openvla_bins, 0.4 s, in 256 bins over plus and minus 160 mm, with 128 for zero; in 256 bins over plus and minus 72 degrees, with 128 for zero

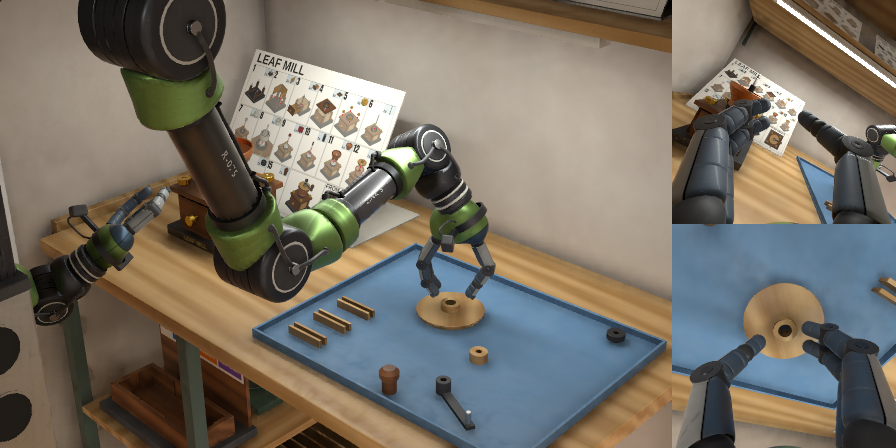R 188 100 1667, -3 89 45, -97 -14 20, 40, tips 0 -29 146, 12 28 147, -12 28 147. L -298 -44 1715, 55 -67 50, 59 -12 -80, 30, tips 0 24 145, 12 -23 146, -12 -23 146. Base. Camera 880, -3 -90 -44

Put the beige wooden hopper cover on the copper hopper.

127 133 130 128 128 127 80 128 128 128 128 128 128 128 128 128 128 128 128 128 128 128 60 128 128 128 128 128 128 128 128 128 128 128 128
